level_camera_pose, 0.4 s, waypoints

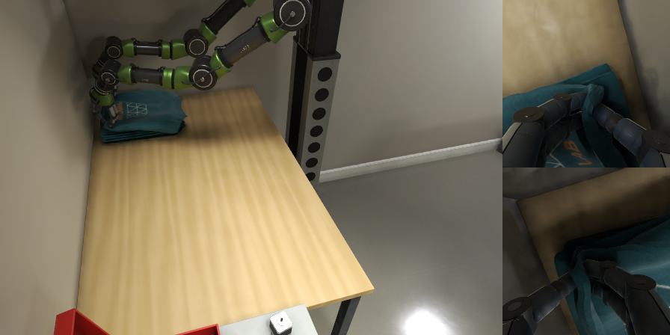R -643 798 1461, 0 100 -1, 99 0 11, 2, tips 0 -14 145, 12 4 146, -12 5 147. L -578 798 1242, 0 100 0, -98 0 19, 1, tips 0 14 143, 12 -5 146, -12 -4 146. Base. Camera 1716, 1 64 77, 100 -1 0
R339699615500600499599500511002t500500500i500500500m500500500 L356700560500600500402500519001t500500500i500500500m500500500 B500500500

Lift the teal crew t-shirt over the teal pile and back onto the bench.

R337701615500600500599500512000t500533480i500475485m500473484 L353701560500600500402500517000t500470483i500525485m500525485
